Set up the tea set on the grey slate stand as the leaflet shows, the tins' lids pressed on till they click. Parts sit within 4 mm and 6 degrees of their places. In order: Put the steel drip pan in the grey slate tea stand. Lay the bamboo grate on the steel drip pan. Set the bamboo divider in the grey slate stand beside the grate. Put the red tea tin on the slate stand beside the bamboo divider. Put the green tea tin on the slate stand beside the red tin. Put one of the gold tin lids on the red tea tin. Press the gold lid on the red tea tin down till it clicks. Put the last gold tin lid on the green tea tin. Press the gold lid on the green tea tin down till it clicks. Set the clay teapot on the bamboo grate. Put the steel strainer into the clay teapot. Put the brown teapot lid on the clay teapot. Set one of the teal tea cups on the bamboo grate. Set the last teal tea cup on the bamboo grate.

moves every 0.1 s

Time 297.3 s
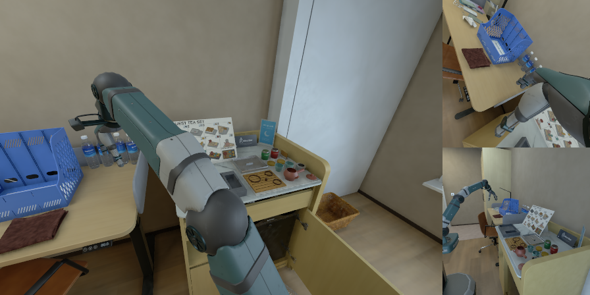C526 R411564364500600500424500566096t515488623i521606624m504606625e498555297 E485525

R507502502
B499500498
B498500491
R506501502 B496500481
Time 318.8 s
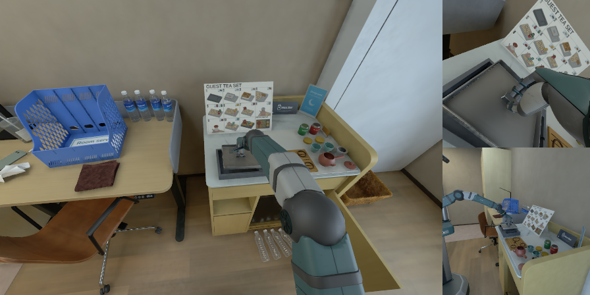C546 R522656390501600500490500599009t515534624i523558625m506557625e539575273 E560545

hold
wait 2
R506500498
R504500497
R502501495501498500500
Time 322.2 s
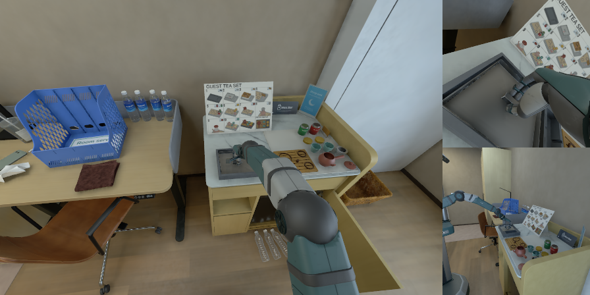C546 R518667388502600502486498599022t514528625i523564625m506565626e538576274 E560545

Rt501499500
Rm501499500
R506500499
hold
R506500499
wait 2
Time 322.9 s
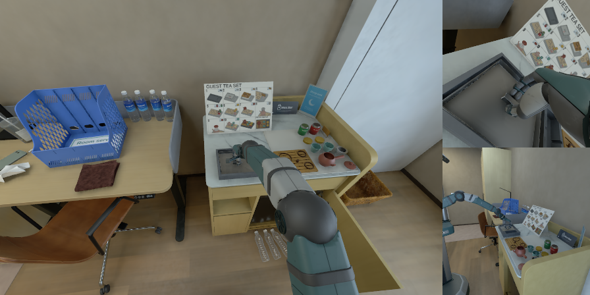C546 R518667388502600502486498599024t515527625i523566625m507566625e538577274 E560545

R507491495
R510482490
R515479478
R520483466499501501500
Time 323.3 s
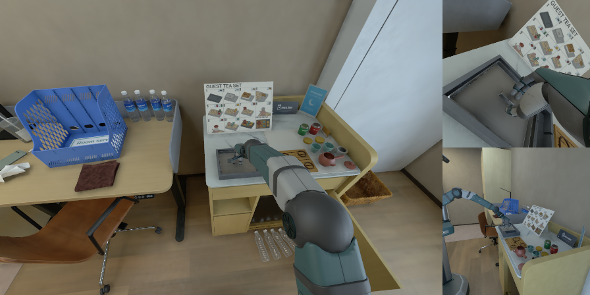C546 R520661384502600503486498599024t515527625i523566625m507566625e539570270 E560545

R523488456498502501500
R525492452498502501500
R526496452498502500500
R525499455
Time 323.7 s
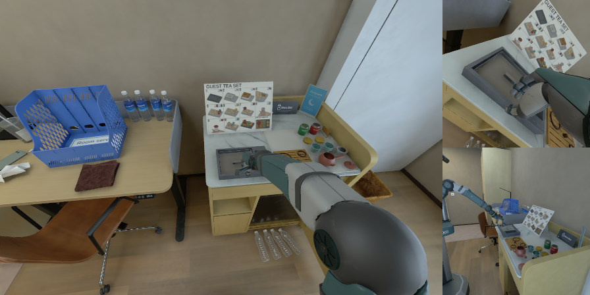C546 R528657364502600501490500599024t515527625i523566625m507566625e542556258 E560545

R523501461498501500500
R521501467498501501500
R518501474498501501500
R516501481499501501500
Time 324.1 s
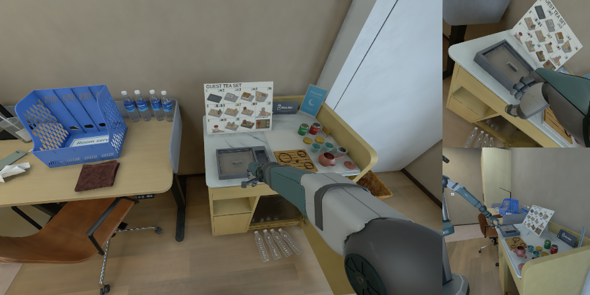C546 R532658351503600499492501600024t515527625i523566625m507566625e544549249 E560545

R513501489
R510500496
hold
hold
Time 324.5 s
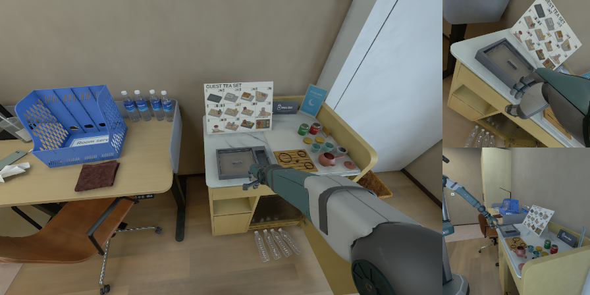C546 R533658350503600499493502600024t515527625i523566625m507566625e544548248 E560545

hold
hold
R509500499
hold
R509500499
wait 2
B503500500
B511500500
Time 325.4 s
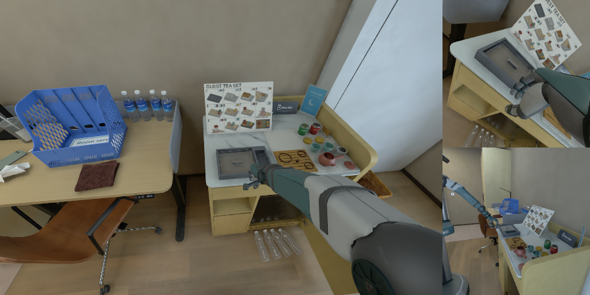C546 R534658350503600499493502600024t515527625i523566625m507566625e545548248 E560545

B522500501
R510501500 B534500501
B545500502
B554500502
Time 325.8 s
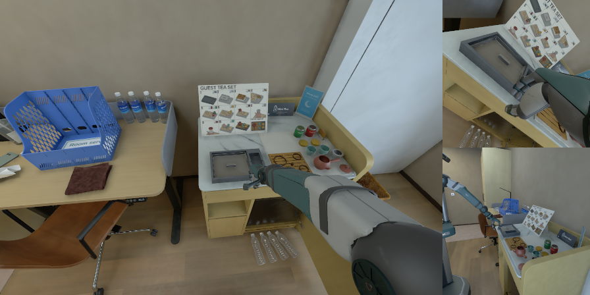C546 R534658350503600499493501600024t515527625i523566625m507566625e545548248 E560545

B561500503
B566500503
B569500503
B569500502
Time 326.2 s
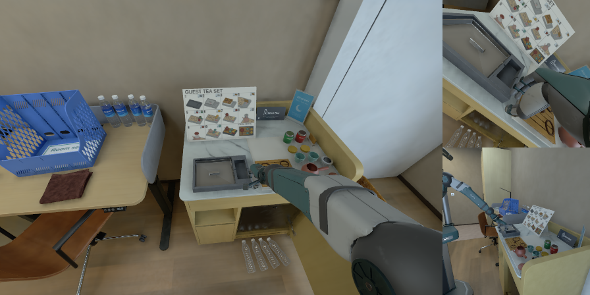C546 R534658350503600499493502600024t515527625i523566625m507566625e544548248 E560545

B567500502
B563500503
B557500503
B549500502
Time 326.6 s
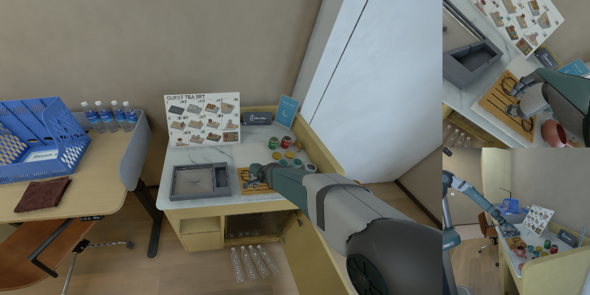C545 R532657354502600500493501600024t515527625i523566625m507566625e543550258 E560545

B539500502
B527500502
B515500501
hold
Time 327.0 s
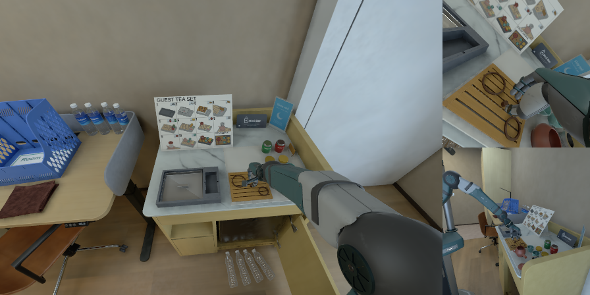C545 R532659356502600498492502600024t515527625i523566625m507566625e540551257 E560545

hold
hold
hold
R502499498500500500500
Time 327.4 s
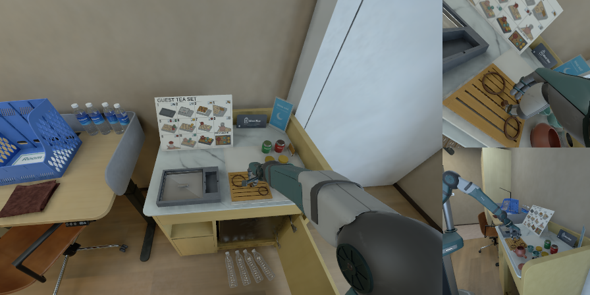C545 R532659356502600499492502600024t515527625i523566625m507566625e540551259 E560545

hold
hold
hold
hold
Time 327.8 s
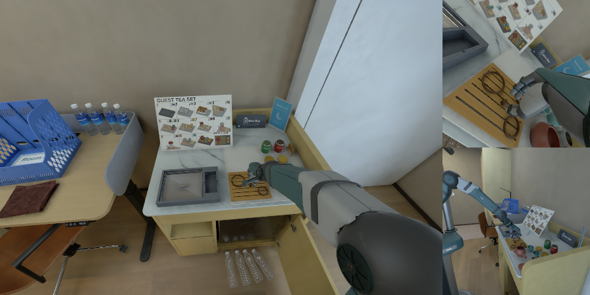C545 R532659356502600498492502600024t515527625i523566625m507566625e540551259 E560545

R500499500
R500500500
hold
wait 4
R498500500
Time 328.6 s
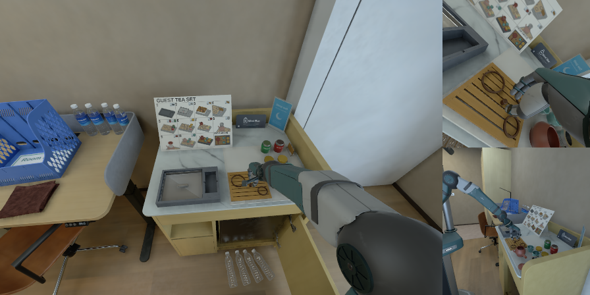C545 R532659356502600498492502600024t515527625i523566625m507566625e540551259 E560545

R496500500
R495499500500500501500
R496499500
hold
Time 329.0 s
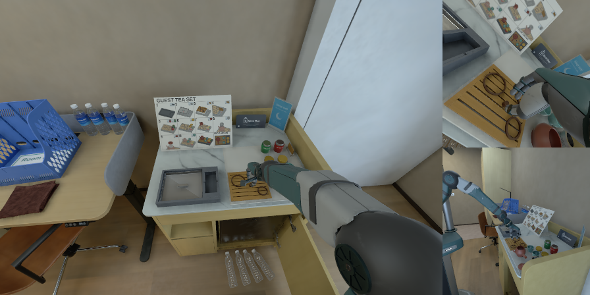C545 R530658357501600498492502600024t515527625i523566625m507566625e540551259 E560545

hold
hold
R502509501501500500500
R503518503502500499500
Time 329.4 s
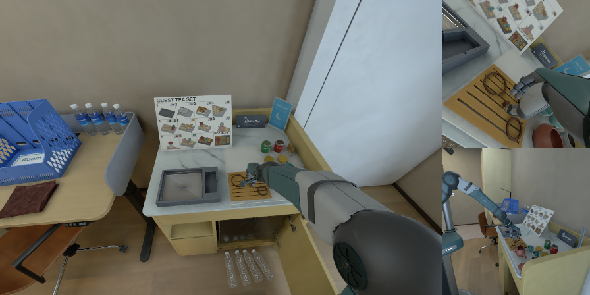C545 R530661357501600499492501600024t515527625i523566625m507566625e540552260 E560545

R503521502
R501516501t500506500i500495500m500495500
R500509500
R500504500i500495500
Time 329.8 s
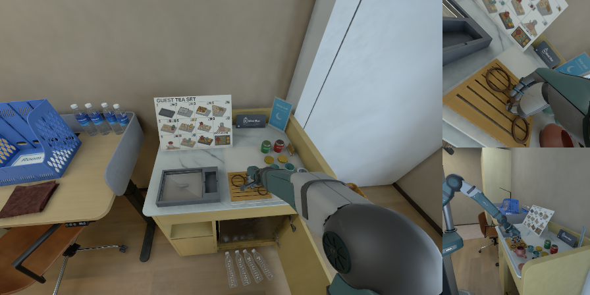C545 R531667358502600500492500600015t515532625i523562625m507561625e540555263 E560545

R500502500500500500500t500505500i500495500m500495500
Rt500505500i500495500m500495500
Rt500505500i500495500m500495500
Rt500500499i500494500m499500500
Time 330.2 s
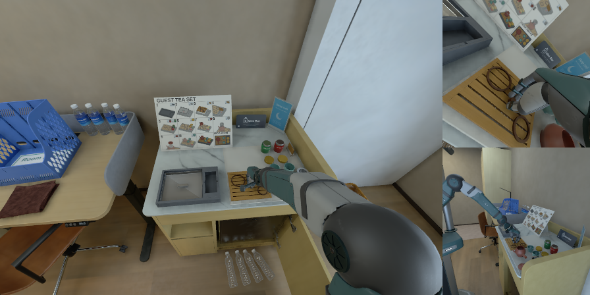C545 R531667358502600500492500600008t515535625i524557626m507558626e540555264 E560545

Rt500504498i500498499m499498499
Rt501510497i499497498m499496498
Rt501513497i499497498m500495498
R501499499
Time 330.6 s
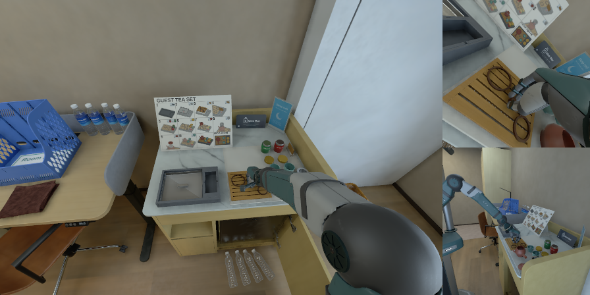C545 R531667358502600500492500600006t515537624i524557625m506558625e540555264 E560545

Rt501510497i499495498m500495498
hold
R500499502
R499496509
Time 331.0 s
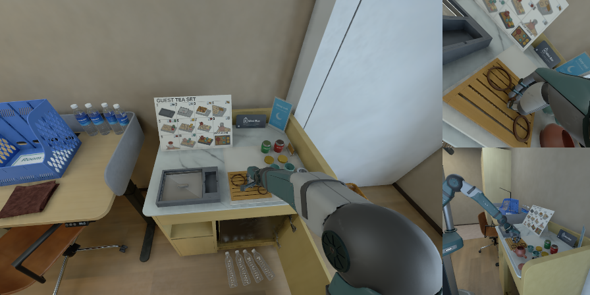C545 R531667358502600500492500600006t515537624i524557625m506558625e540555264 E560545

R499493518
R498490528
R498487536m500494497
R497484543t500511496i499494498m500493497
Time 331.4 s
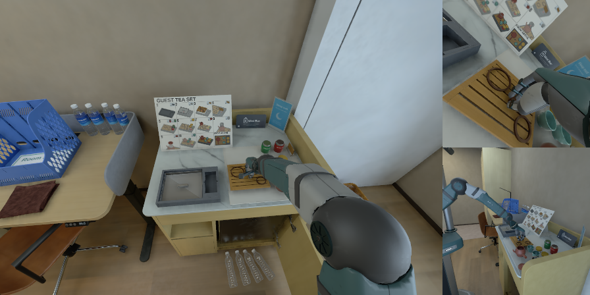C545 R530663371502600500492501600005t515537624i524557625m506558625e539560268 E560545

R497483547t501512496
R498484545t501513495m500492496
R498486542
R498487536
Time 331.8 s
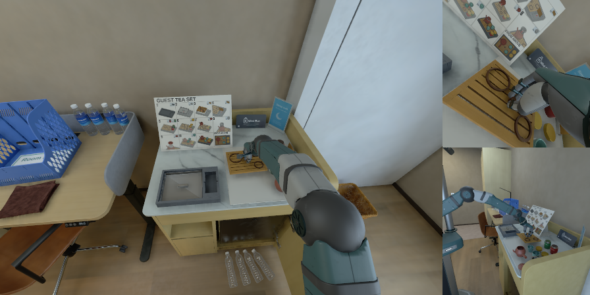C545 R529657387502600499492501600005t516537624i524556625m507558625e539571277 E560545

R498489530
R499491523
R499493517
R500495510
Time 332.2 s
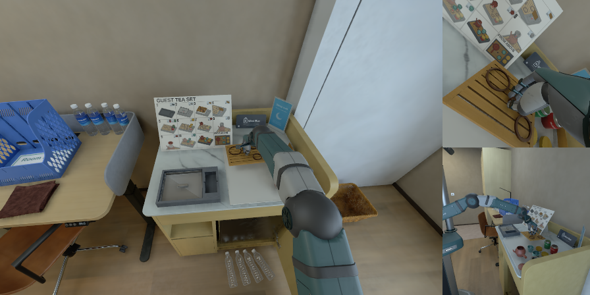C545 R529654398502600500492501600005t516537624i524556625m507558625e539580283 E560545

hold
R500499500
hold
hold
hold
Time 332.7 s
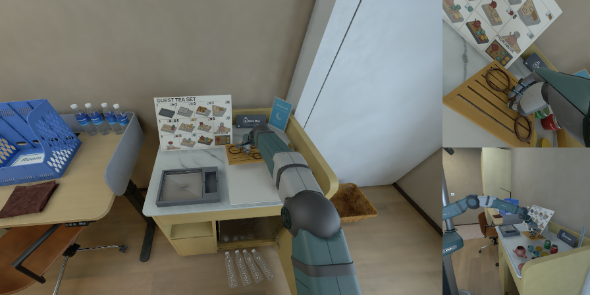C545 R529654398502600500492500600005t516537624i524556625m507558625e539581283 E560545

B497500500
B490500500
B479500500
B466500499
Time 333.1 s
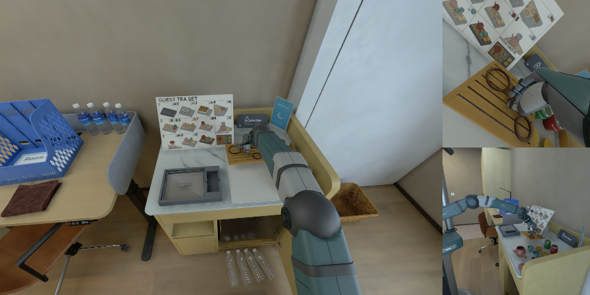C545 R528654398502600500492500600005t516537624i524556625m507558625e538581283 E560545

B455500499
B447500499
B441500499
Rt501512496i498493497m499492496 B436500500
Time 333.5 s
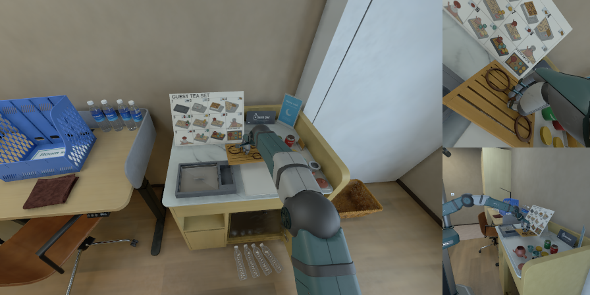C545 R528654398502600500492500600005t516537624i524556625m507558625e538581282 E560545

B432500501
B430500502
B431500501
B435500500
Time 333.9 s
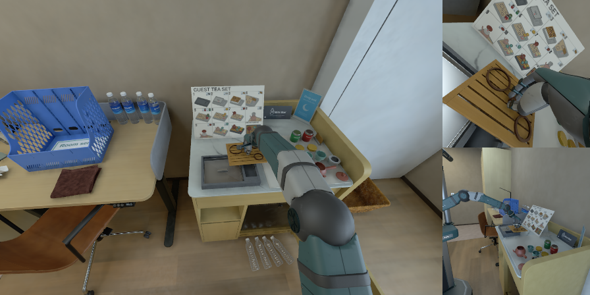C546 R532653391503600500493500600005t515537624i524556625m507557625e544573271 E560545

B440500499
B447500500
B455500500
B465500500
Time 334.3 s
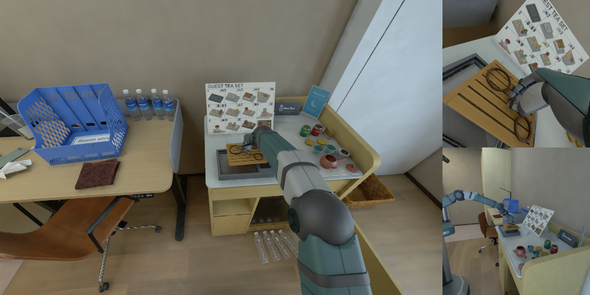C546 R531653392503600500493500600005t515537624i524556625m507557625e544574272 E560545

B476500500
B488500500
hold
hold
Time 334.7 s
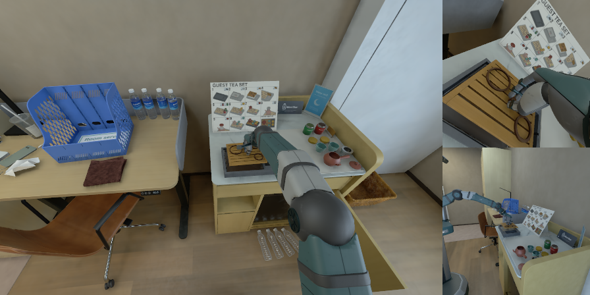C546 R531653392503600500493500600005t515537624i524556625m507557625e543574273 E560545

hold
hold
hold
hold
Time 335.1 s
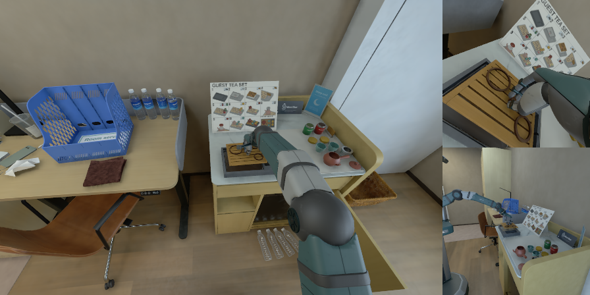C546 R531653392503600500493500600005t515537624i524556625m507557625e543574273 E560545

R508500495
hold
hold
hold
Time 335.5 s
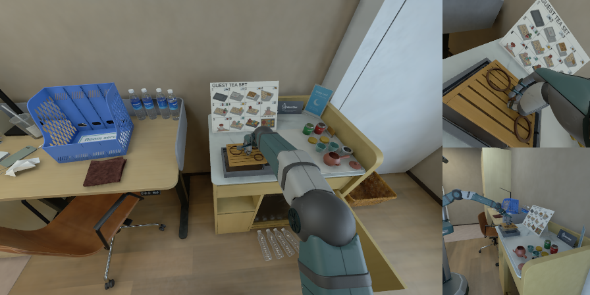C546 R531653391503600500493500600005t515537624i524556625m507557625e543574273 E560545

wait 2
R509500497
R510500496
R511499496
R511499496
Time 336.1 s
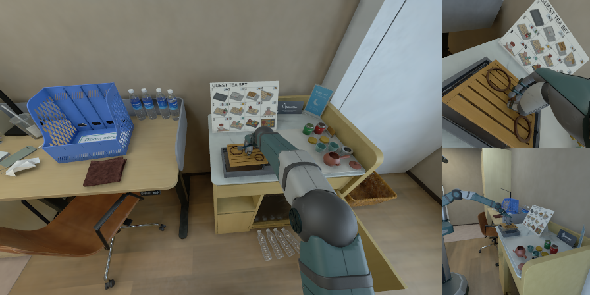C546 R532653391503600500493500600005t515537624i524556625m507557625e543573272 E560545

hold
hold
R507500498500499501500
hold
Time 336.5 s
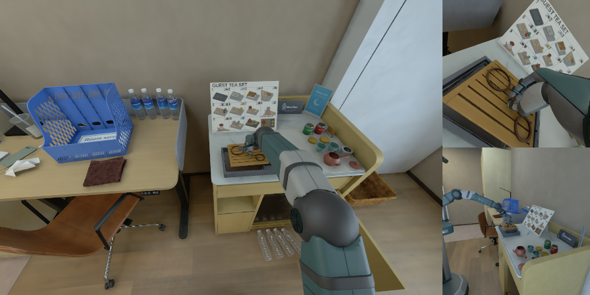C546 R532653391503600500493500600005t515537624i524556625m507557625e543573272 E560545

R505502496501499501500
R500505492503499502500
R495507490505500503500
R495507491505500503500
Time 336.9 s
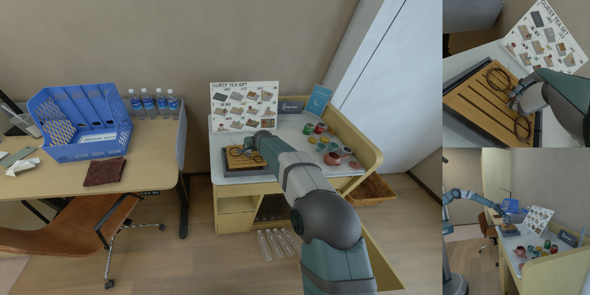C546 R530655389502600503493497600005t515537624i524556625m507557625e543571271 E560545

R498507493504499502500
R502506495
R505504497
R507506498
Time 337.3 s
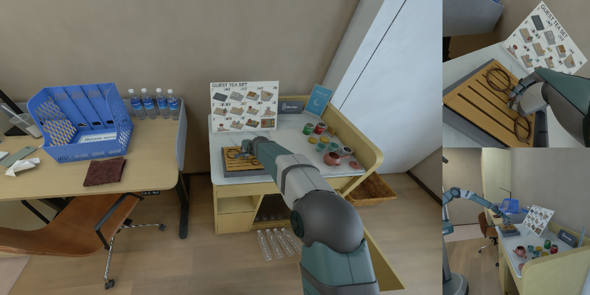C546 R527657388501600507492493599005t515537624i524556625m507557625e542569270 E560545

R507508499
R507509499
R507507498
hold
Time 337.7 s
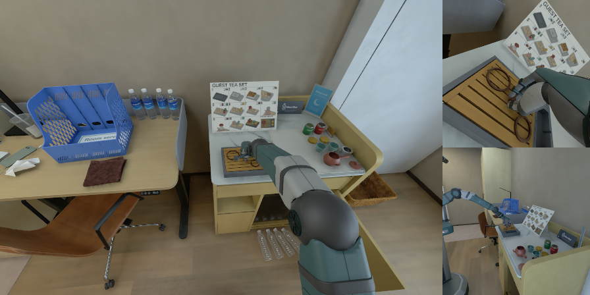C546 R527661388501600507492493599005t515537624i524556625m507557625e542571271 E560545

hold
Rt500510497i499495499m499493497
Rt500504499i500498500m500497499
Rt500499500i500501500m500501500
Rt500497500i500503500m500503500
Rt500495500i500505500m500505500
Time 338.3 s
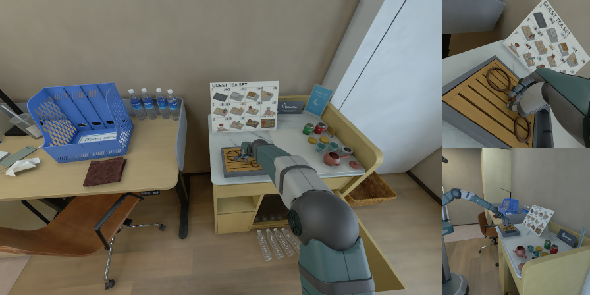C546 R527661388501600507492493599010t515534624i524558625m506560625e542571271 E560545

Rt500494500i500507500m500506500
hold
Ri500503500
R507500499t500499500
